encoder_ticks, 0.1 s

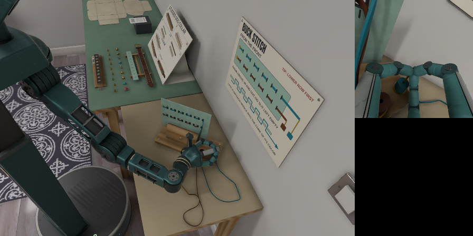R joints 81 45 45 87 -91 2, 393 -577 73, 86 -51 -6, -51 -86 0, 1, tips 0 -11 136, 7 4 137, -7 4 137. Torso joints 505. Base. Camera -194 -753 889, 56 37 -74, 59 -81 4
2974,2560,2556,3042,1012,2069,1,0,-11,136,7,4,137,-7,4,137,505,0,0,2048

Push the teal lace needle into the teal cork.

2974,2563,2542,3039,1013,2062,0,0,-1,130,-5,-3,127,4,-3,127,504,0,0,2048
